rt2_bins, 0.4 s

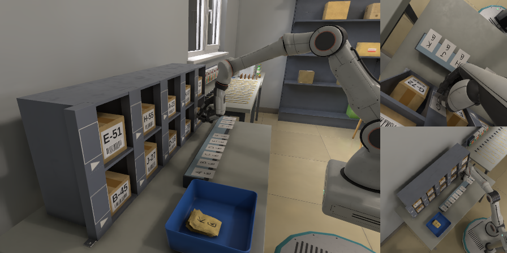R 803 -111 102, 81 13 -57, -55 -13 -82, 0, tips 21 58 176, 34 79 178, 9 79 178, -14 57 91, -30 56 83. Base. Camera 248 925 485, 48 -80 -36, -85 -52 1

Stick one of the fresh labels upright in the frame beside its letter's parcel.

0 124 127 128 129 128 127 255 128 128 128 128 128 128 128 128 128 128 128 128 128 128 128 128 128 128
